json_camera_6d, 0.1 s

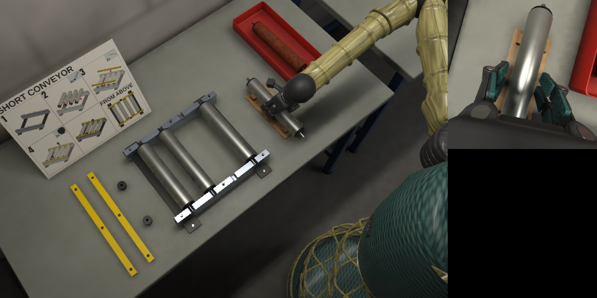R 178 -154 1518, -22 12 97, 78 -57 25, 62. Base. Camera 1371, -1 -41 -91
{"arm": {"position": [0.178, -0.154, 1.518], "rotation": [-0.579, -0.815, -0.036, 0.784, -0.568, 0.249], "gripper": 0.062}, "base": [0.000, 0.000, 0.000]}

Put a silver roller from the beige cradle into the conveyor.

{"arm": {"position": [0.179, -0.150, 1.527], "rotation": [-0.581, -0.813, -0.038, 0.782, -0.570, 0.252], "gripper": 0.062}, "base": [0.000, 0.000, 0.000]}
